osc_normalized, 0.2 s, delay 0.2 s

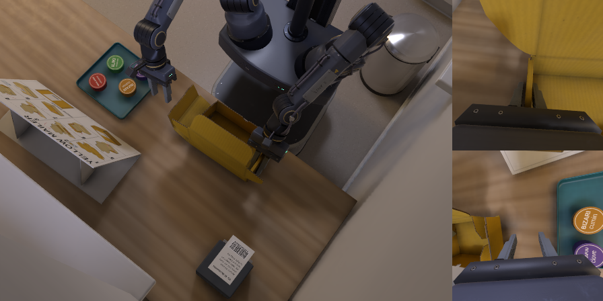R 507 -208 71, 27 28 -92, -6 -95 -31, 46. L 538 153 25, 64 2 -77, -4 -100 -6, 17. Base. Camera 1006 248 1513, -30 -13 -95, -53 85 5

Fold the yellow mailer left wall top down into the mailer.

[0.000, 0.000, 0.000, 0.000, 0.000, 0.000, 0.17, -0.002, 0.001, 0.004, 0.000, 0.000, 0.000, 0.69, 0.000, 0.000, 0.000]
